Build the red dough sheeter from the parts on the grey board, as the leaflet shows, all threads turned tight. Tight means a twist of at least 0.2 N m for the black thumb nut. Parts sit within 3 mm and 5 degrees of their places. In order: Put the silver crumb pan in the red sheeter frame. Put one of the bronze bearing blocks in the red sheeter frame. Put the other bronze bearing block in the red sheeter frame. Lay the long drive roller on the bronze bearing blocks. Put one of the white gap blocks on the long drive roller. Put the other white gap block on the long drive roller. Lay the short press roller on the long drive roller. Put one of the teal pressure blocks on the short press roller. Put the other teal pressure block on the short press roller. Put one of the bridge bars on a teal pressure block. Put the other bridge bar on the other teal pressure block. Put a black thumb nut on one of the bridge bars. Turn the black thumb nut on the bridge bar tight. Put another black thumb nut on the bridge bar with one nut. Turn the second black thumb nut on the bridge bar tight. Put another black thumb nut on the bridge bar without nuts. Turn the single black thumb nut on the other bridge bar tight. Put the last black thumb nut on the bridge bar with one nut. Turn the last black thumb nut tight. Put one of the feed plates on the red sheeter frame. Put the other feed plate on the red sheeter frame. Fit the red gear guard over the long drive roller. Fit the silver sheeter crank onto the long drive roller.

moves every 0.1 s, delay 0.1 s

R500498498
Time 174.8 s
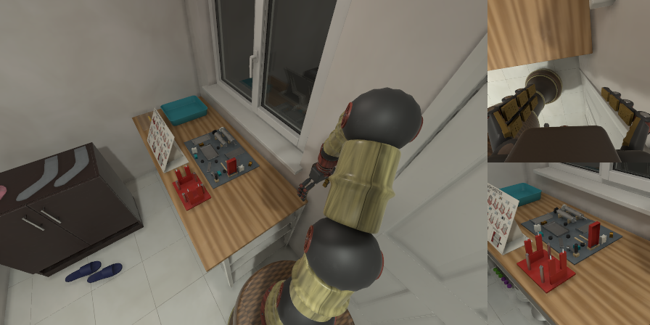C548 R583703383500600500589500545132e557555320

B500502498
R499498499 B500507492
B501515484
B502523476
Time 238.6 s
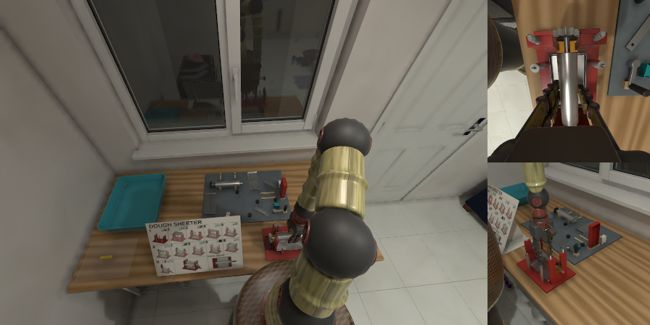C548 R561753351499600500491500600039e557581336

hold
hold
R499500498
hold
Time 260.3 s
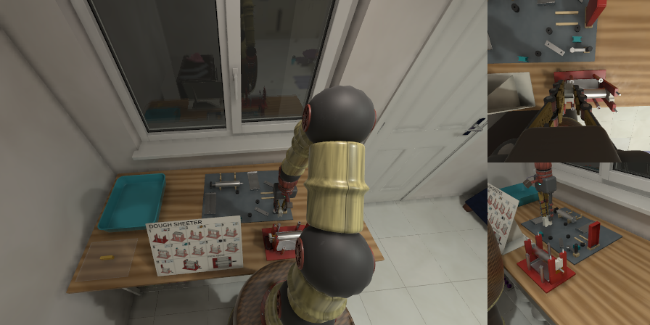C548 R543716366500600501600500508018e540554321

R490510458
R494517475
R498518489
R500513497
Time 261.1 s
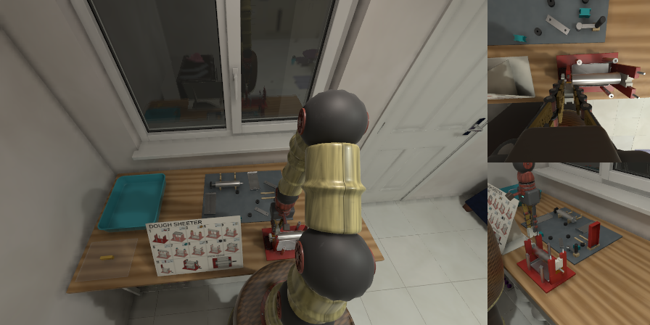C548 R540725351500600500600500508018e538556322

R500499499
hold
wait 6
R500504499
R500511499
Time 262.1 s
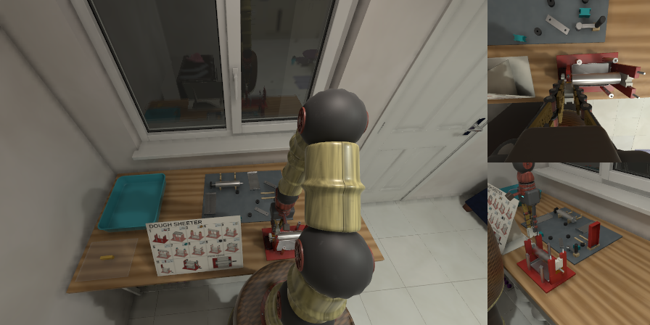C548 R540726351500600500600500508018e538557323

R500516499
R499519499
R498521499
R498522498
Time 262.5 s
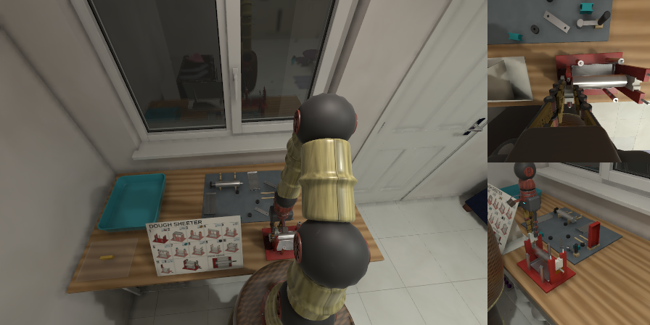C548 R539734351500600500600500508018e538562329

R498519498500500500500
R499514498
R499510498
R500508499
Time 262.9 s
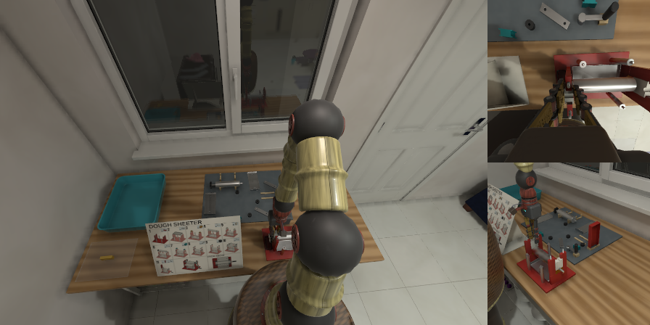C548 R539742351500600499600500508018e538569336

R501505499
R501503499
Re499503510
hold
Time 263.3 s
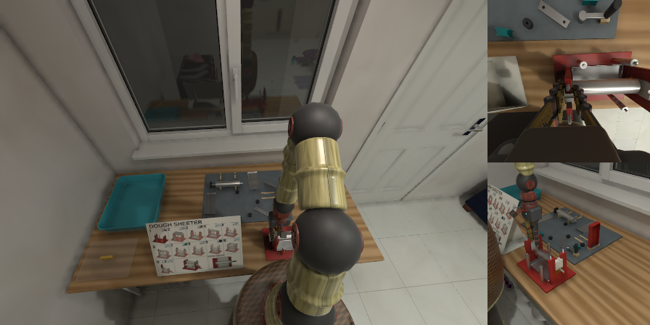C548 R540744351500600500600500508018e539572338

hold
hold
R500500498500500500536
hold
hold
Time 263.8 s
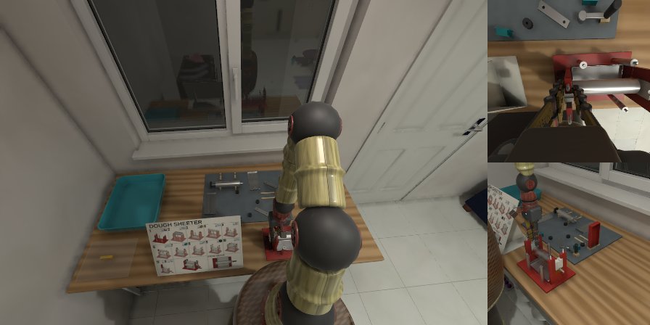C548 R540744351500600500600500508018e539572339

hold
hold
hold
hold
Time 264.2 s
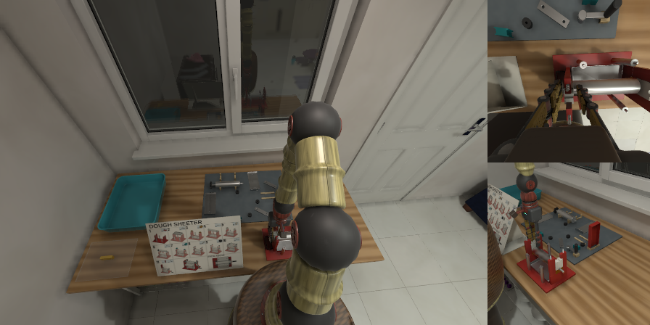C548 R540744351500600499600500508039e539572339

hold
hold
hold
R500492499
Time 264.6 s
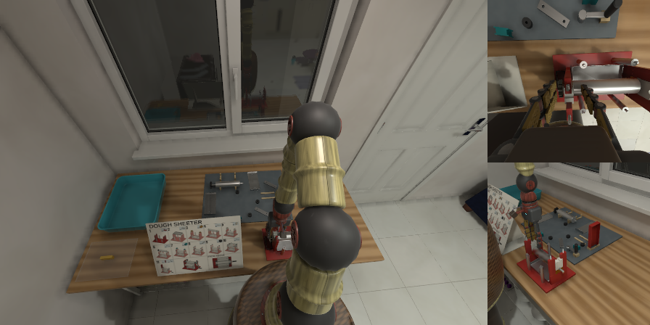C548 R540744351500600499600500508055e539572339

R500480499
R499469503500499500500
R496464509500496500500
R492471521500491501500
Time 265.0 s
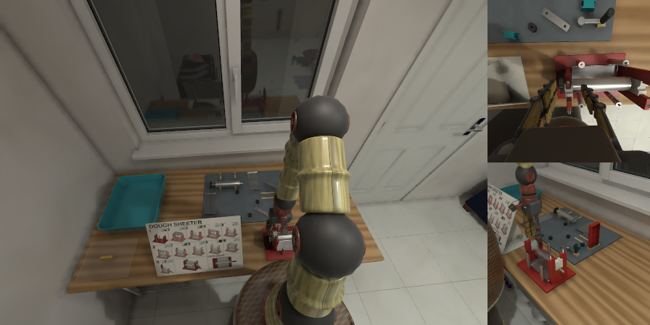C548 R539736352500600500600500510055e539566334

R487484537499485501500
R483495550499481502500
R481500556499478502500
R480500557499477502500
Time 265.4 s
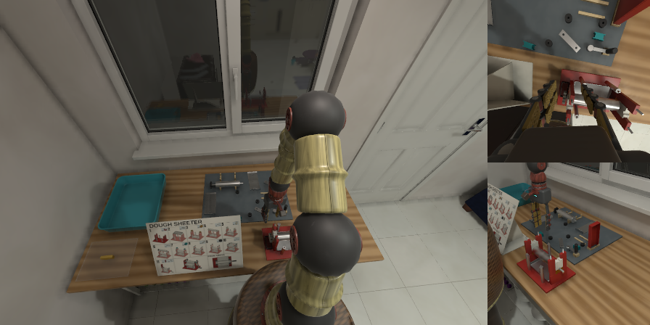C548 R534730370498600498595502533055e535562333

R479500556500476502500
R476500554500476502500
R472501552500476502500
R468503550500476502500
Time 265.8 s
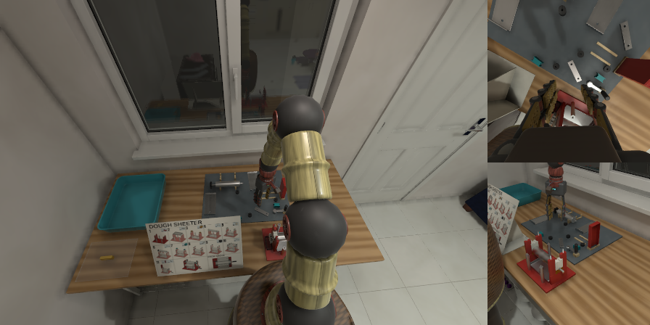C548 R524731394497600495577505564055e531570343

R465505549500476502500
R461506545499477502500
R458507542499477502500
R456508539500477502500
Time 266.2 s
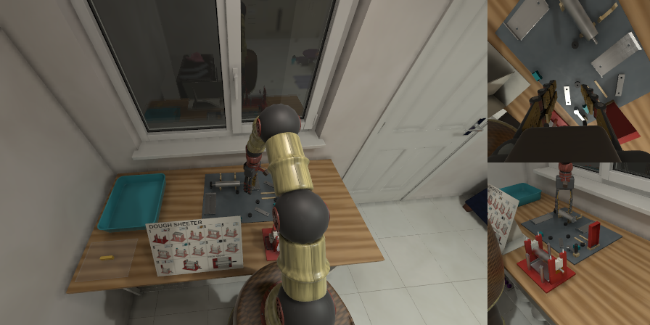C548 R509734414497600491550509586055e523582353

R454509537500477501500
R452510535500477501500
R451510534500477502500
R456511531500480502500
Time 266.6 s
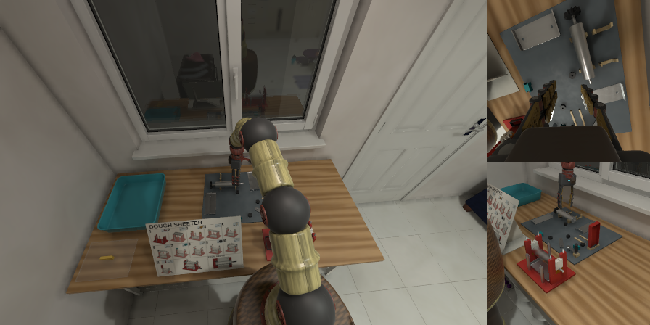C548 R490739431499599488517512598055e512598361

R464512525500483501500
R476515517500488501500
R488519508
R497518502501499501500
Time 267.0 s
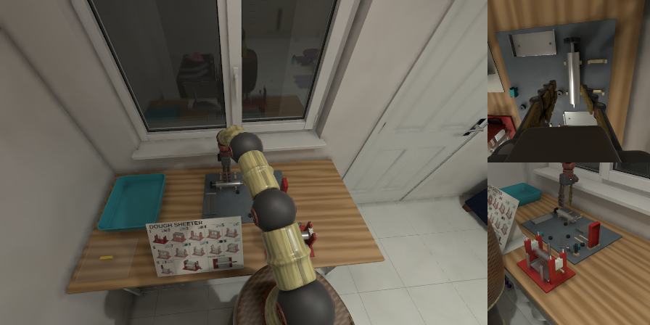C548 R476746441501599486494514599055e503619367

R501512499
R502504499
hold
hold
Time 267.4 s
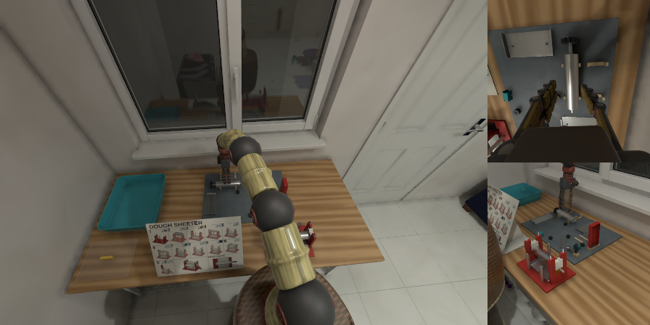C548 R476750441500599487494513599055e502621368

hold
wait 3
R501498498
hold
hold
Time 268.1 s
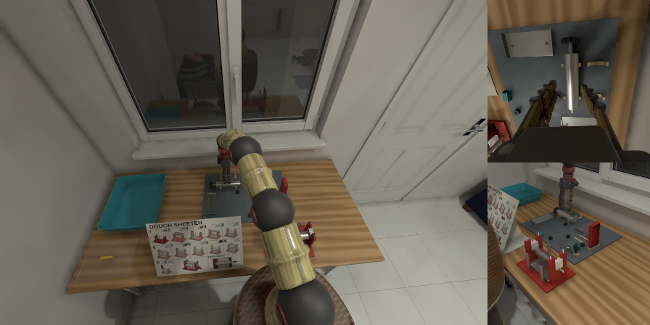C548 R476750441500599487494513599055e502621367

hold
R500508499
R500518499
R500523499
R500520500500500500500
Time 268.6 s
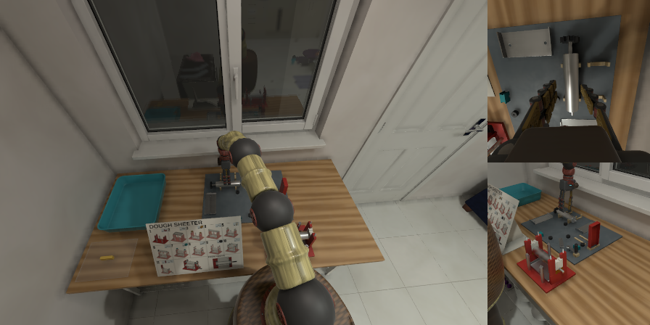C548 R476754441500599487494513599055e502625368

R501518499
R501516498
R501511498
R500506498
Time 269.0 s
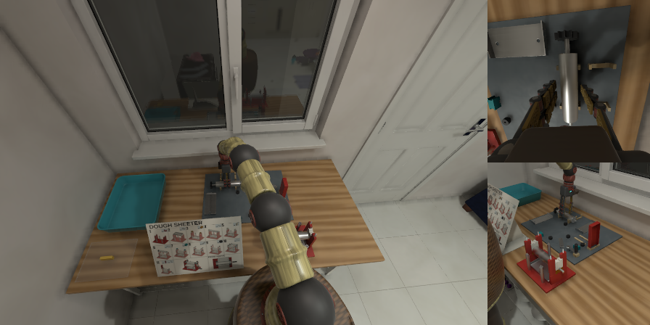C548 R476763442500599486494514599055e502632369

R500501499
hold
hold
hold
hold
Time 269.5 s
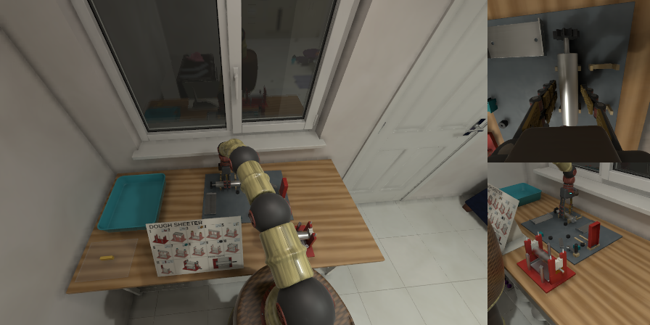C548 R476765442500599487494513599055e502634369

R501498499500500500460
R501498499500500500460
R501498499500500500460
R500498498
hold
R500498498500500500460
R501498499500500500460
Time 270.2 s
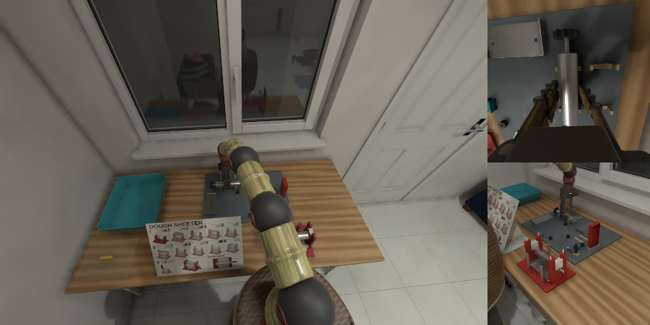C548 R476765441500599486494514599042e502634369

R501498499500500500490
R501498499501500500490
R501498499501500500490
R501491499
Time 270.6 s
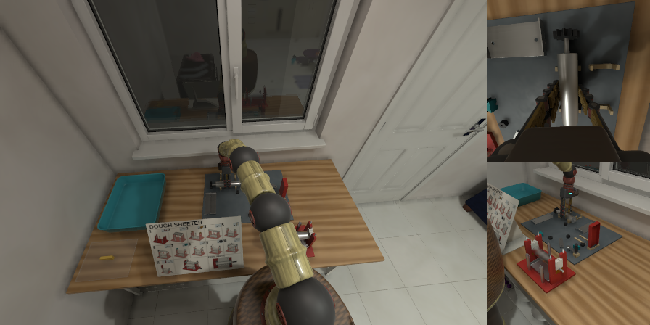C548 R476765442500599487494513599039e502634369

R501478498
R506464494
R515456484501500501500
R526457472502500501500
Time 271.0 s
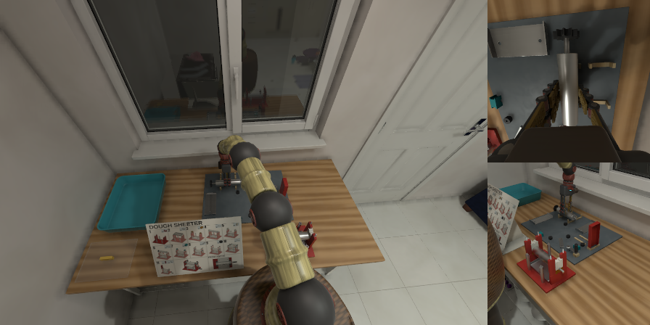C548 R477758440501599487494513599039e503626367

R535463463502500500500
R540469458502499499500
R541471457502499500500
R541472457502500500500
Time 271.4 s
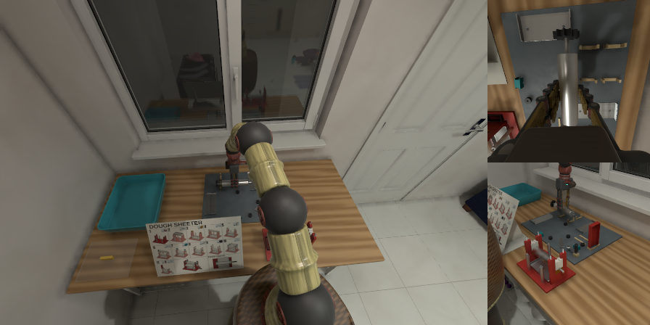C548 R490743426500600492493508599039e510599360

R542473456502500500500
R542474455502500499500
R542476455503500499500
R543479455503500500500
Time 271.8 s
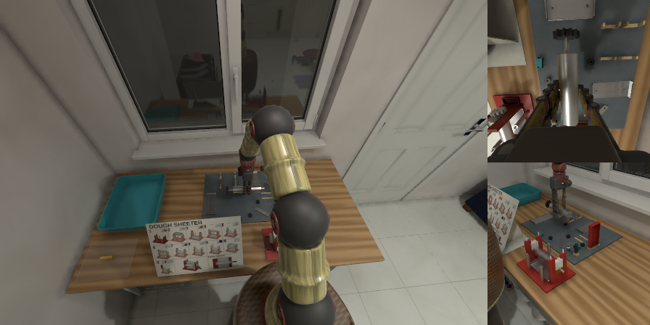C548 R507733407499600497493503600039e520579348

R543482454503500500500
R544484453502500500500
R544487453503499499500
R545490453503499499500
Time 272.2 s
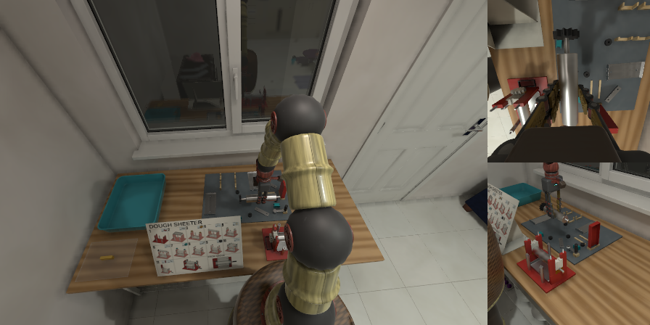C548 R525726388498600503493497600039e530565335

R545492452503500500500
R545494453503500500500
R545495453503500499500
R542496455503500499500
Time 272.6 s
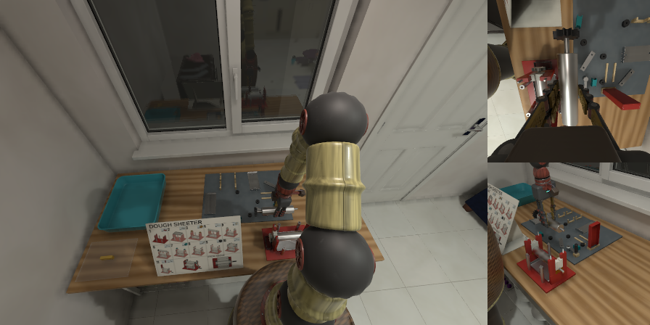C548 R544723368498600509492491599039e541558322

R538497459502500500500
R529504468502500500500
R517514481501500499500
R507517492
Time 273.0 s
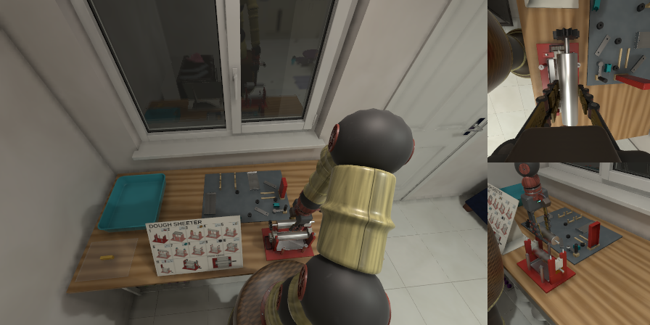C548 R559723352497599513492487599039e549558307

R502512499
R500505500
hold
hold
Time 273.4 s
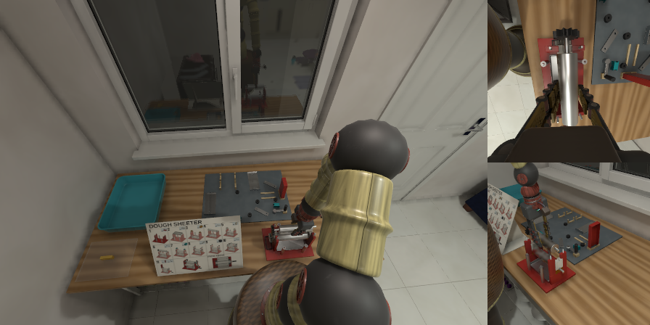C548 R561730350498599513492487599039e551563308

hold
hold
hold
hold
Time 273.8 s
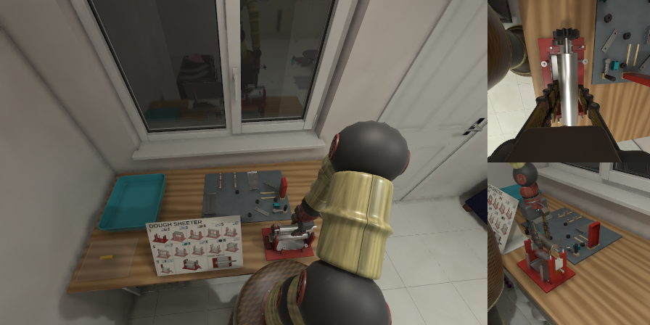C548 R561729350498599513492487599039e550563309

R499498499
R499498499
hold
hold
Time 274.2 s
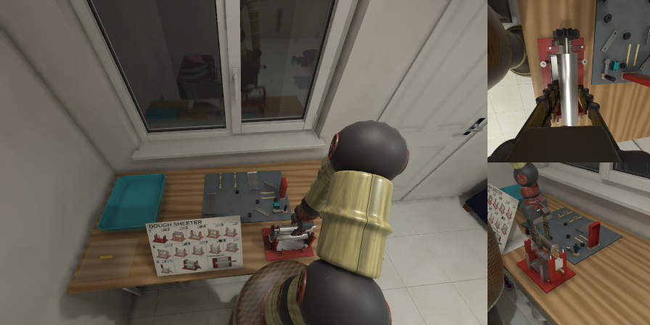C548 R561730351498599513492487599039e550563309

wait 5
R499507498500500503500
R499517499500500505500
R499517498500500505500
R500511498
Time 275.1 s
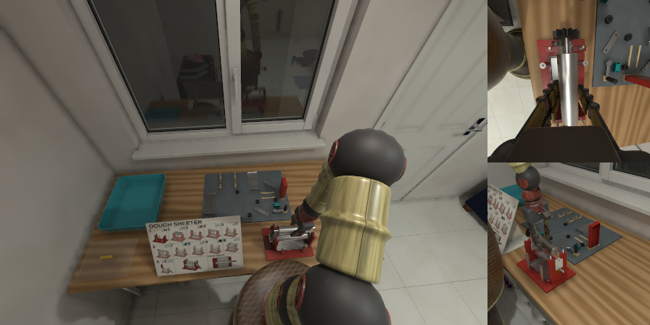C548 R561734351494599512492487599039e552568308

R501505499
R501502499
R501502499501500498500
R500504498501500497500
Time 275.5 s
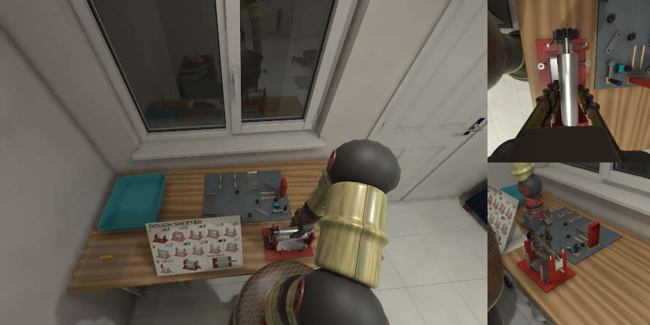C548 R561738351493599513492487599039e552573309

R499504498501500497500
R499503499500500497500
R499504498500500498500
R499504499
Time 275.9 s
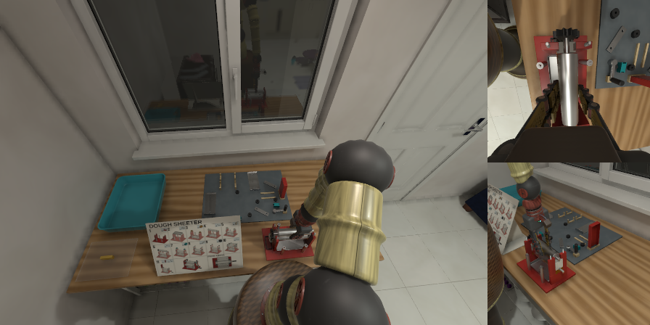C548 R561741351497599513492487599039e552574311

R499502498
R500501498
hold
R499499498500500500500
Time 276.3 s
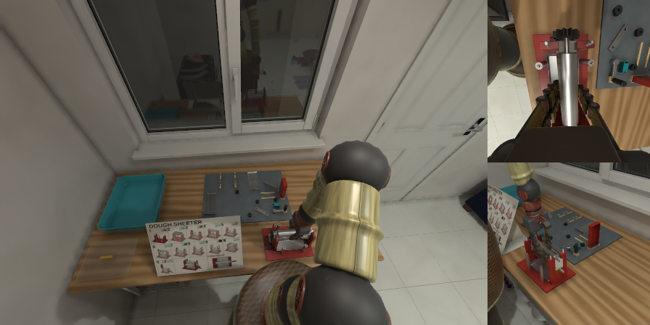C548 R561743351498599513492486599039e551575311

hold
hold
R500497499
hold
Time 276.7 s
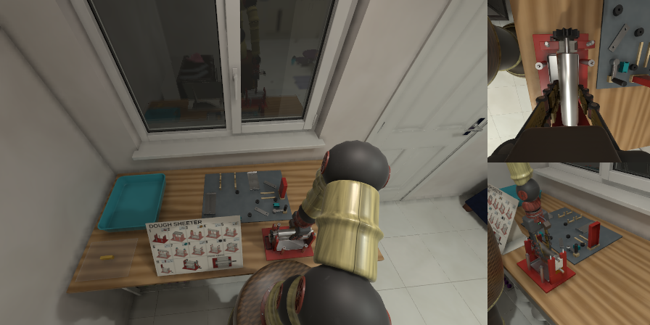C548 R561743351498599513492486599039e551575311

hold
hold
R499499498500500500515
hold
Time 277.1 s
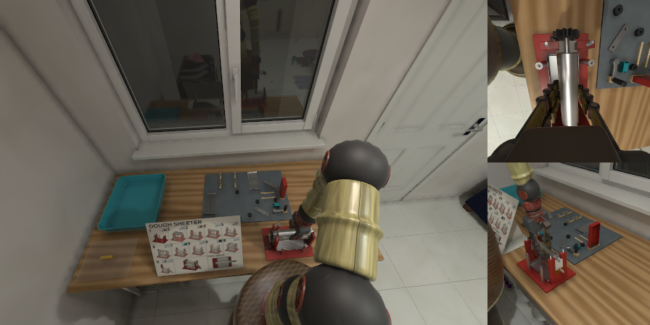C548 R561743351498599513492487599039e551575311

hold
hold
R500498499
hold
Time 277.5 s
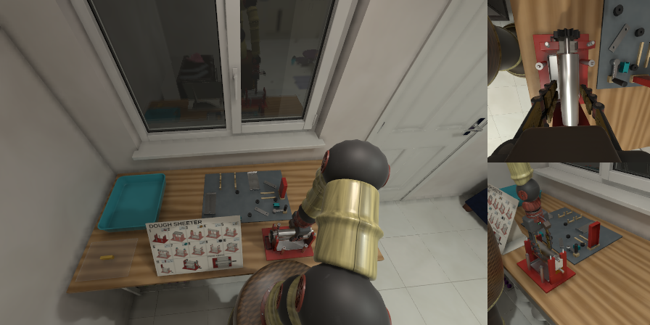C548 R561743351498599513492487599054e551575312

R500498499
R500490499
R499478499
R497462501
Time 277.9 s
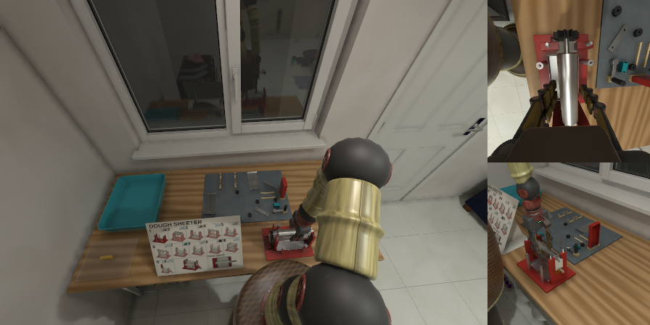C548 R561740351498599513492487599054e551574311

R494450504
R488453514499501500500
R480466523498502500500
R471486534497503500500
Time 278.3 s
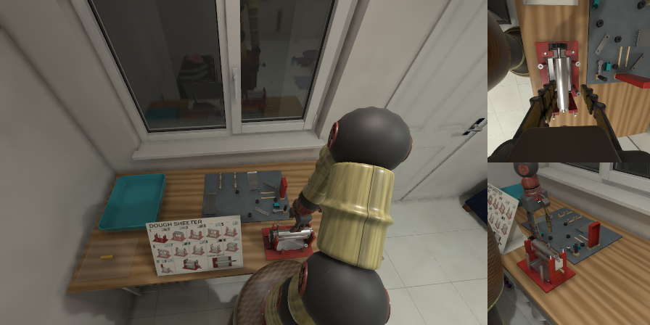C548 R558721356499599513493487599054e549557311

R464502541496503501500
R459513542497503501500
R457519538498503500500
R454523530498504500500
